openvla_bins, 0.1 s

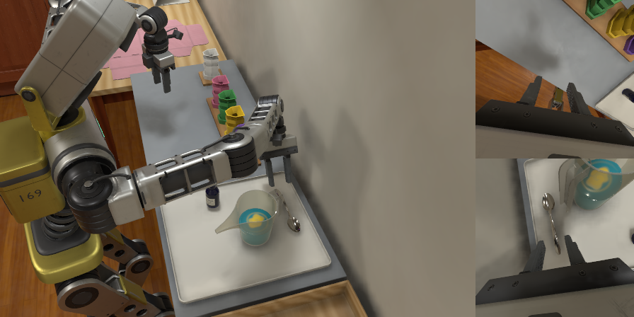R 118 61 1198, 14 96 23, -96 19 -21, 39. L -234 -230 1315, -1 71 70, 60 57 -57, 50. Base. Camera 1806, 1 -72 -70

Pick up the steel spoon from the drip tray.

128 135 134 128 129 127 91 128 128 128 128 128 128 115 128 128 128
